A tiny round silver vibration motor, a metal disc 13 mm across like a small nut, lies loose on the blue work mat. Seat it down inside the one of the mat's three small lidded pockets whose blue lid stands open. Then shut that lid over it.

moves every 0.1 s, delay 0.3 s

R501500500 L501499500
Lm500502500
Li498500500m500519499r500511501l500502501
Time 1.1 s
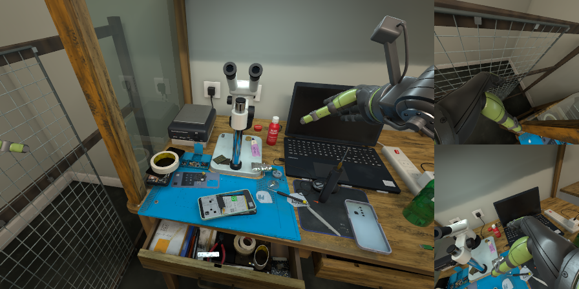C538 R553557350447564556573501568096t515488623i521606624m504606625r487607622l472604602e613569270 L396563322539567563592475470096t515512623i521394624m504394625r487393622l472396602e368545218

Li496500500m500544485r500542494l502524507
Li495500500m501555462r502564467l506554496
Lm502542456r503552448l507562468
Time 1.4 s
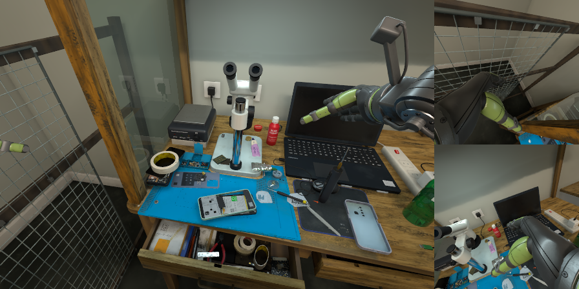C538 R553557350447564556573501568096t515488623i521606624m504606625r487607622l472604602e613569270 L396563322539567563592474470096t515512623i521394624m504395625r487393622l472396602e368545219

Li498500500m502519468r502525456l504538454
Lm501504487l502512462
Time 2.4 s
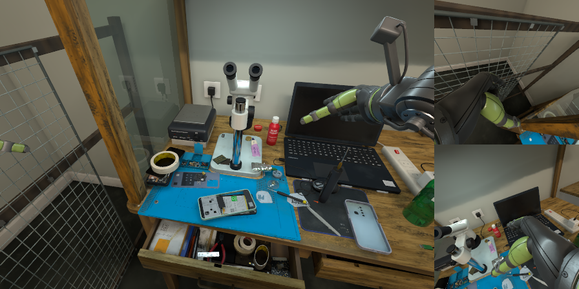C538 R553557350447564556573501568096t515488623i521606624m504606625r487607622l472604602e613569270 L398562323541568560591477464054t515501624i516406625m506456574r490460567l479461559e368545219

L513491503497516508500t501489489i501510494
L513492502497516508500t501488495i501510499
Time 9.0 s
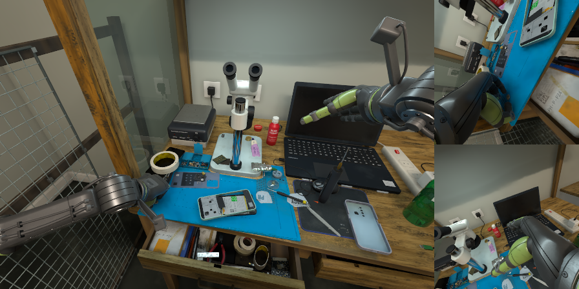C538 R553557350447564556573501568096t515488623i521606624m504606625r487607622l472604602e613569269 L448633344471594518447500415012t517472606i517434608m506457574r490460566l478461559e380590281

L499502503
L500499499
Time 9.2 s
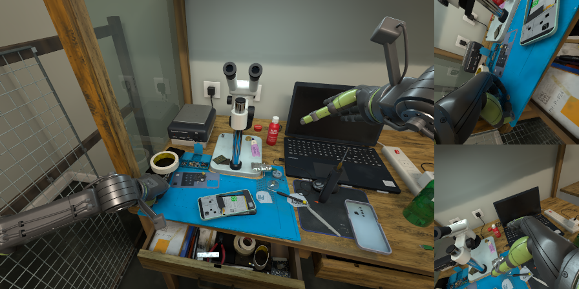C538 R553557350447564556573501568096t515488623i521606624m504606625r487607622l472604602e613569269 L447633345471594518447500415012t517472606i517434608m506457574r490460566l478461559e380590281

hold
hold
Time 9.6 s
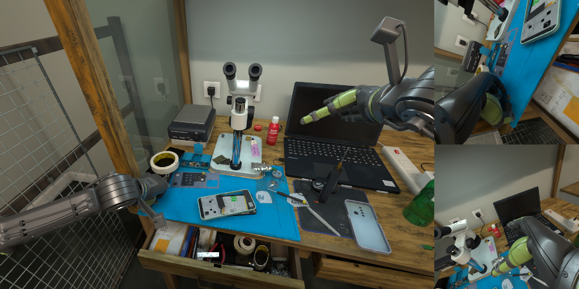C538 R553557350447564556573501568096t515488623i521606624m504606625r487607622l472604602e613569270 L447634346471594518447500415012t517472606i518434607m506457574r490460566l478461559e380590281

Li499499501
Lt500499500i499500501
Lt500495500i500504501
hold
Li500505500
Lt500498500i501505500
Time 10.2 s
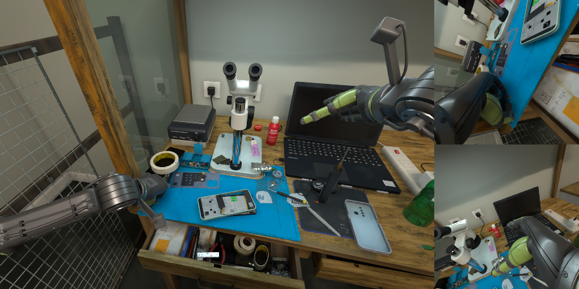C538 R553557350447564556573501568096t515488623i521606624m504606625r487607622l472604602e613569269 L447634345471594518447500415012t517472606i517434607m506457574r490460566l478461559e380590281

Li501505500
Lt500504500i501505500
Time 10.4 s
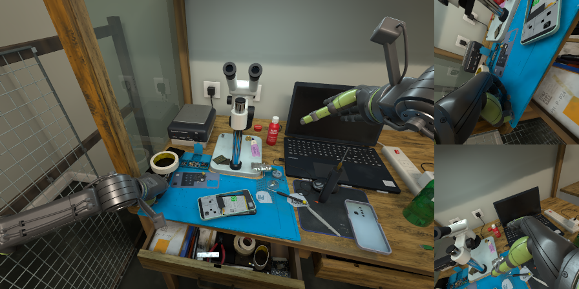C538 R553557350447564556573501568096t515488623i521606624m504606625r487607622l472604602e613569269 L447633345471594518447501415007t517469606i518436608m506457574r490460566l478461559e380590281

Lt500504500i500505500
Li500505500
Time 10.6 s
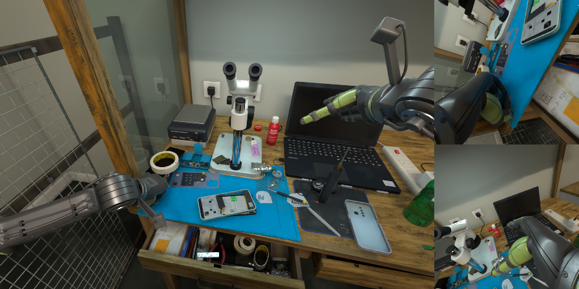C538 R553557350447564556573501568096t515488623i521606624m504606625r487607622l472604602e613569269 L447633345471594518447500415005t517467606i518439608m506457574r490460566l478461559e380590281

L500500499i500505500
Li500505500
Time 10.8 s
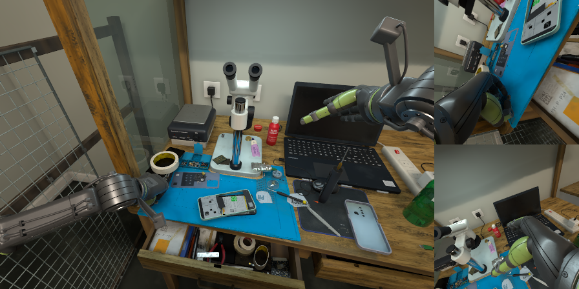C538 R553557350447564556573501568096t515488623i521606624m504606625r487607622l472604602e613569269 L447633345471594518447501415003t517467606i519441608m506457574r490460566l478461559e380590281

Lt500498499i500501499
Lt501495499i501503498m500500497r500500498l501500498
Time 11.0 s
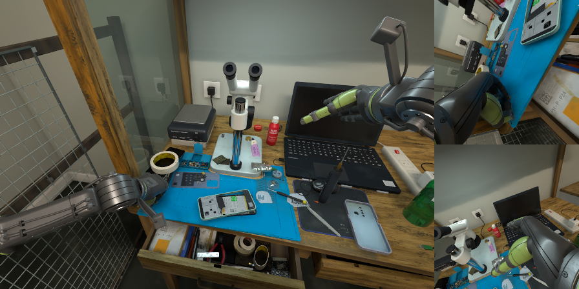C538 R553557350447564556573501568096t515488623i521606624m504606625r487607622l472604602e613569269 L447633345471594518447500415005t517470606i519444608m506457574r490460566l478461559e380590281

Lt501495499r500500497
Lm500500497l501500497
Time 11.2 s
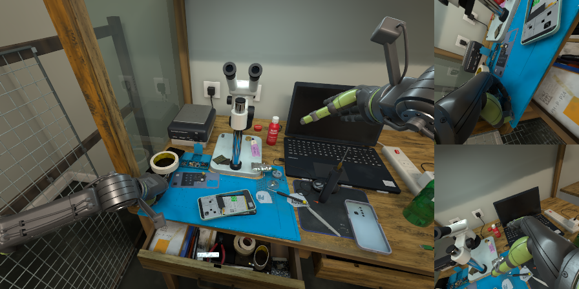C538 R553557350447564556573501568096t515488623i521606624m504606625r487607622l472604602e613569269 L447633345471594518447500415004t517470606i519446608m506457574r490460566l478461559e380590281

Li500502500m500500497r500500497
Lt500499500i500502500m500500497r500500497l500500498
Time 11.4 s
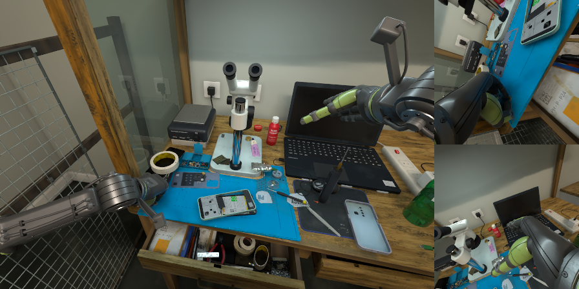C538 R553557350447564556573501568096t515488623i521606624m504606625r487607622l472604602e613569269 L447634345471594518447500415002t517468606i519447607m507457574r490460566l479461559e380590281

Lt500498500i500502500m500500497r500500497l500500498
L500500499t500497500i500502500m500500497l500500498
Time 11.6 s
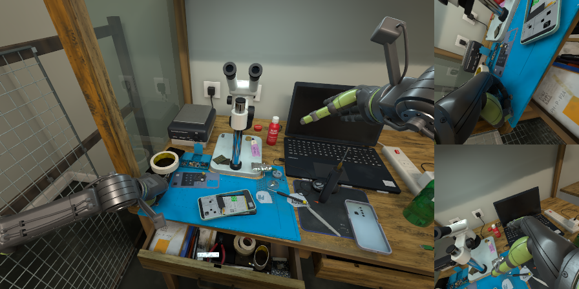C538 R553557350447564556573501568096t515488623i521606624m504606625r487607622l472604602e613569269 L447634345471594518447500415000t518465605i520449606m507457571r490460564l479460557e380590281

Lt500497499i501503499m500500497r500499498l500499498
Lt500497499r500499498
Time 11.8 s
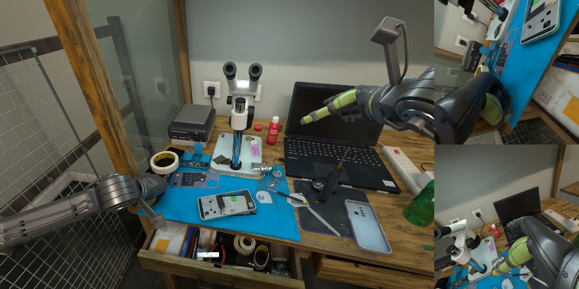C538 R553557350447564556573501568096t515488623i521606624m504606625r487607622l472604602e613569269 L447634345471594518447500415000t518465605i520450606m507456569r490460562l479460556e380590281

Lt500497499i500502499m500499498l500499498
Lr500499498
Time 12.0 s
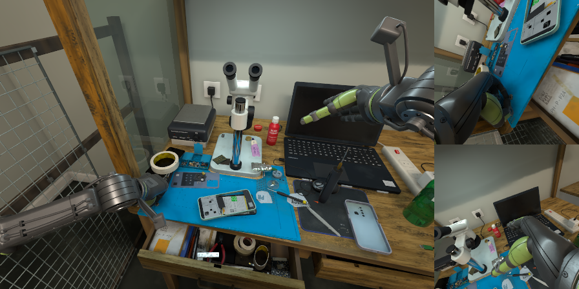C538 R553557350447564556573501568096t515488623i521606624m504606625r487607622l472604602e613569269 L447634345471594518447500415000t518464605i520450606m507456568r490460561l479460555e380590281

Lt500497499
Lr500499499
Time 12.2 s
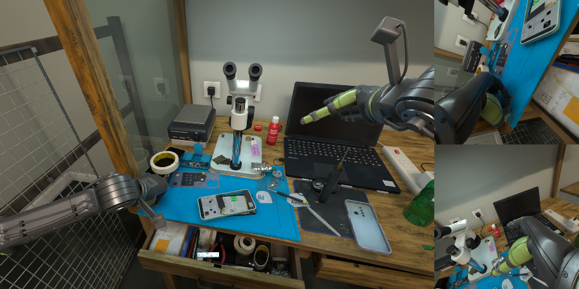C538 R553557350447564556573501568096t515488623i521606624m504606625r487607622l472604602e613569269 L447634345471594518447501415000t518463605i520451606m507456566r490460560l478460554e380590281

Lr500499499
hold
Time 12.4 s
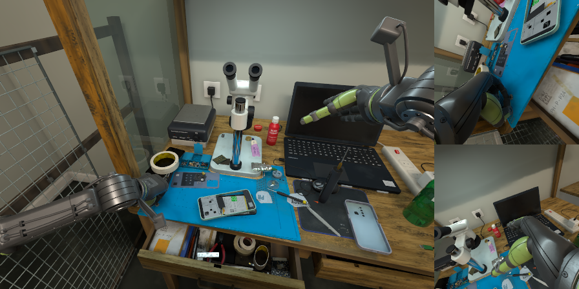C538 R553557350447564556573501568096t515488623i521606624m504606625r487607622l472604602e613569269 L447634345471594518447500415000t518463605i520451606m507456565r490459559l478459553e380590281

hold
L501499499
L503499499
L507499498
L510499496
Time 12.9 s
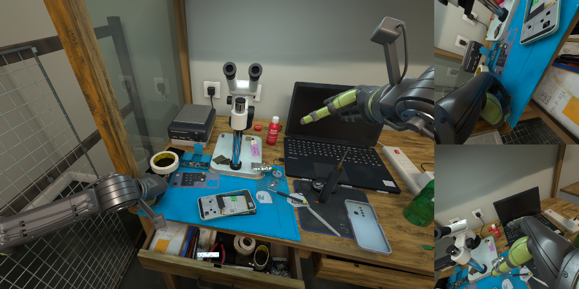C538 R553557350447564556573501568096t515488623i521606624m504606625r487607622l472604602e613569269 L447634345471594518447500415000t518462605i520451606m507455565r490458557l478459552e380590281

L511499496
L510499496
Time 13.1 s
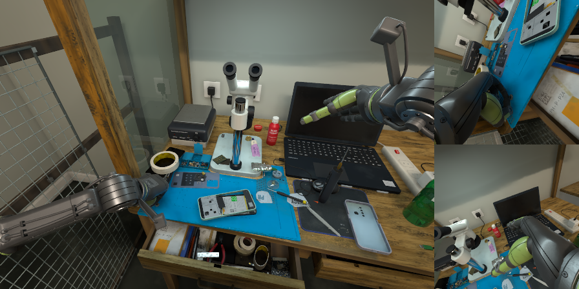C538 R553557350447564556573501568096t515488623i521606624m504606625r487607622l472604602e613569269 L447634345471594518447500415000t518462605i520451606m507455565r490458557l478459552e380591281

L509499496
L507499497
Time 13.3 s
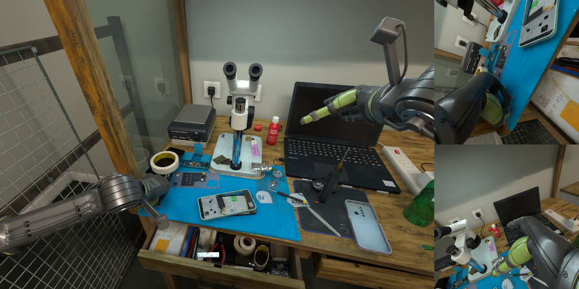C538 R553557350447564556573501568096t515488623i521606624m504606625r487607622l472604602e613569269 L449634345471594518447500415000t518462605i520451606m507455565r490458557l478459552e382592282

hold
hold
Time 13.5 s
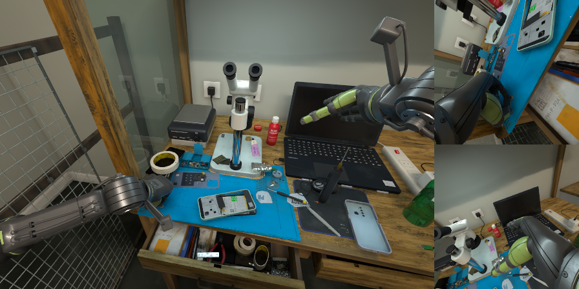C538 R553557350447564556573501568096t515488623i521606624m504606625r487607622l472604602e613569269 L451634344471594518447500415000t518462605i520451606m507455565r490458557l478459552e383593283

Lt500499500i500501500r500500501l500500501
Lm500501502r500500502
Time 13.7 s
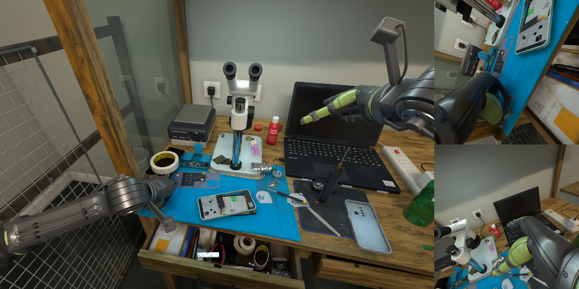C538 R553557350447564556573501568096t515488623i521606624m504606625r487607622l472604602e613569269 L453634343471594518447500415000t518462605i520451606m507455565r490458557l478459552e384594284

L500499499500499500500i500500501m500500502l501500502
L500497498499497498500t500501500i499496501r500500502
L501494498498496496500t500506501i499489501m500500502r500501505l500500503
L501492496497493493500t500509502i498485501m500502505l500501505
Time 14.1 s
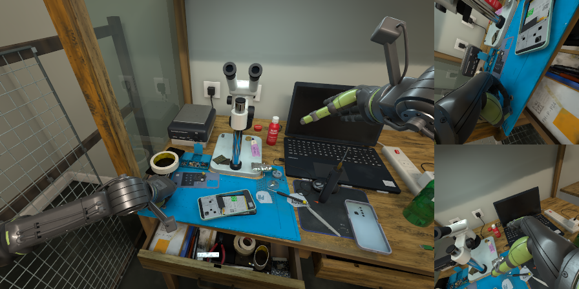C538 R553557350447564556573501568096t515488623i521606624m504606625r487607622l472604602e613569269 L453634343471594518447500415000t518463606i520451606m507456565r490458558l478459553e384594284

L502491494496490491500t500509502i499487501r499500503
L503493492496488489500t500505500i499493500m499500506r499500502l501501503
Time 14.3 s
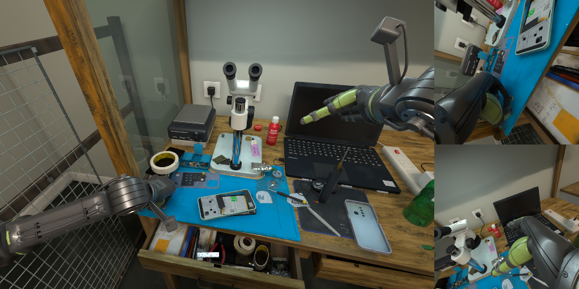C538 R553557350447564556573501568096t515488623i521606624m504606625r487607622l472604602e613569269 L453633343472594517449500414000t518463606i519450607m507456567r490458559l479459554e384594284

L504494492496487488500r500500502l500500501
L504496492495488489500l500501501
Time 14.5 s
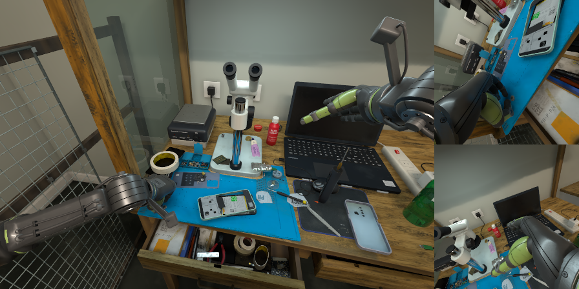C538 R553557350447564556573501568096t515488623i521606624m504606625r487607622l472604602e613569269 L454632342476596514453501412004t518468607i518441608m507456569r490459563l478460556e384594284

L504497492495489490500r500501501
L503498493496491491500r500501501
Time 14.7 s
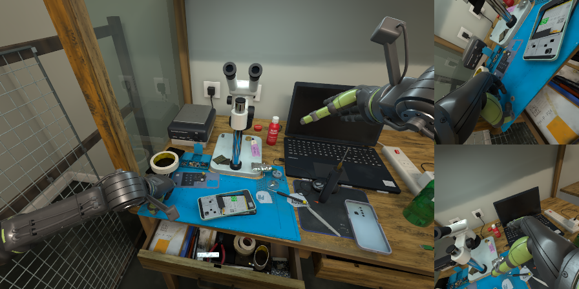C538 R553557350447564556573501568096t515488623i521606624m504606625r487607622l472604602e613569269 L455631341483598509461501408011t518472607i518435608m507458572r490459564l479460559e384594284

L502498495498493493500
L501499497499496497500
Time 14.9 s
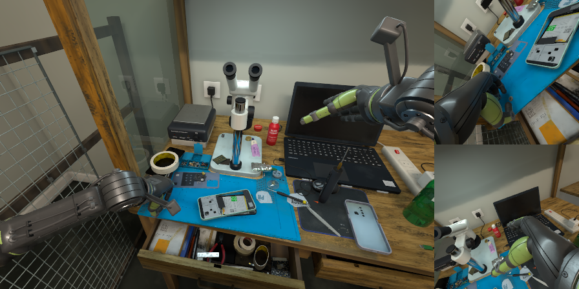C538 R553557350447564556573501568096t515488623i521606624m504606625r487607622l472604602e613569269 L456630339490599504470501405012t518472607i518434608m506457574r490459565l478460559e384595283

hold
hold
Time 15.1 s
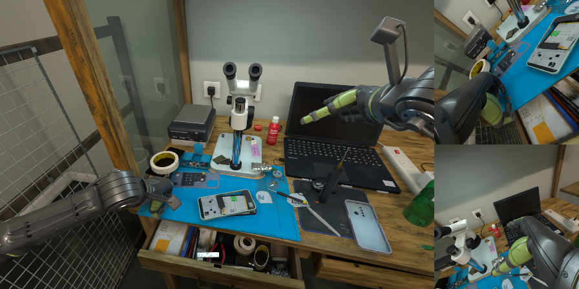C538 R553557350447564556573501568096t515488623i521606624m504606625r487607622l472604602e613569269 L457630338497600501477500403012t518472607i518434608m506457574r490460566l478461560e383596282

hold
hold
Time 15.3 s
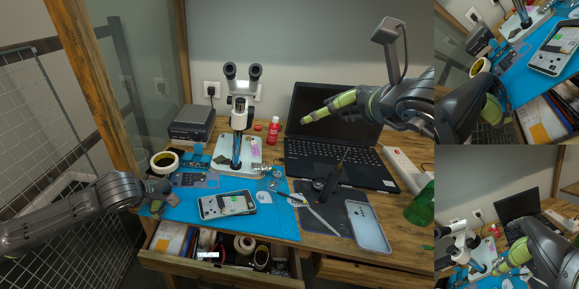C538 R553557350447564556573501568096t515488623i521606624m504606625r487607622l472604602e613569269 L457630337500600500480500402012t518472607i518434608m506457574r490460566l478461560e383596282

L499501500
L498503502501501499500
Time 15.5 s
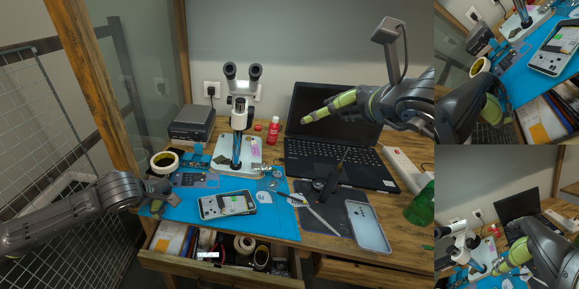C538 R553557350447564556573501568096t515488623i521606624m504606625r487607622l472604602e613569269 L457630337500600499480499402012t518472607i518434608m506457574r490460566l478461560e383596282

L498503503
L498503503
L498504502
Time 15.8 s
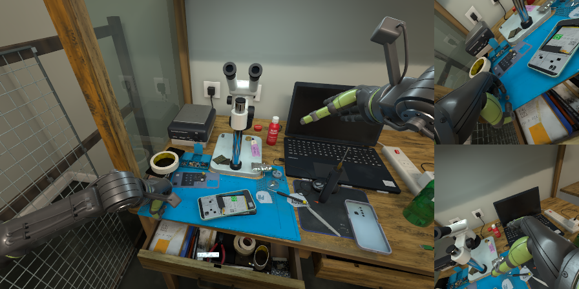C538 R553557350447564556573501568096t515488623i521606624m504606625r487607622l472604602e613569269 L457630337500600500480500402012t518472607i518434608m506457574r490460566l478461560e383596282

L498504502
L499503502
